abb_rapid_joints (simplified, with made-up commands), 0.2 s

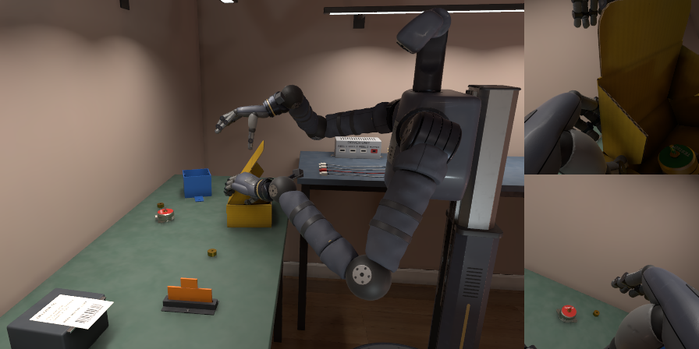R joints 74 25 -60 112 28 -86 70, 599 -18 274, 40 23 -89, 91 0 41, 96, tips 15 -12 123, 21 104 125, 3 106 125, -13 107 122, -29 104 102. L joints 20 27 -30 116 27 -39 25, 558 41 103, 42 -52 -75, -75 27 -61, 43, tips 15 -24 123, 21 -85 125, 4 -79 125, -12 -74 121, -28 -76 109. Torso joints 686. Base. Camera 244 1116 501, 22 -93 -28, -97 -23 0
T_ROB_R: MoveAbsJ [74.1,24.9,-59.6,111.9,27.7,-86.4,70.4], v10, fine, tool0;
T_ROB_R: g_MoveTo 96.0;
T_ROB_R: Set_thumb [15.3,-12.1,123.0];
T_ROB_R: Set_index [21.3,104.4,124.7];
T_ROB_R: Set_middle [3.5,106.1,125.3];
T_ROB_R: Set_ring [-12.7,106.8,121.7];
T_ROB_R: Set_little [-28.5,104.2,102.3];
T_ROB_L: MoveAbsJ [19.5,27.1,-30.5,116.2,27.4,-39.4,24.7], v10, fine, tool0;
T_ROB_L: g_MoveTo 42.5;
T_ROB_L: Set_thumb [15.3,-24.4,122.7];
T_ROB_L: Set_index [20.6,-85.2,125.5];
T_ROB_L: Set_middle [3.7,-78.5,125.0];
T_ROB_L: Set_ring [-12.5,-74.0,121.4];
T_ROB_L: Set_little [-27.5,-76.4,109.2];
Set_torso [686.5];
Set_base [0.0,0.0,0.0];

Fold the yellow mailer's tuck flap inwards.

T_ROB_R: MoveAbsJ [74.0,24.9,-59.7,112.0,27.6,-86.4,70.5], v10, fine, tool0;
T_ROB_R: Set_thumb [15.3,-11.7,123.3];
T_ROB_R: Set_index [21.3,106.2,124.4];
T_ROB_R: Set_middle [3.5,106.3,125.3];
T_ROB_R: Set_little [-28.1,104.1,102.9];
T_ROB_L: MoveAbsJ [19.2,27.1,-30.7,115.9,27.5,-39.3,24.6], v30, fine, tool0;
T_ROB_L: g_MoveTo 49.1;
T_ROB_L: Set_thumb [15.2,-15.2,123.9];
T_ROB_L: Set_index [20.6,-80.3,125.5];
T_ROB_L: Set_middle [3.7,-77.5,124.9];
T_ROB_L: Set_ring [-12.5,-73.8,121.4];
T_ROB_L: Set_little [-27.5,-76.2,109.2];
Set_base [-0.1,0.0,0.0];
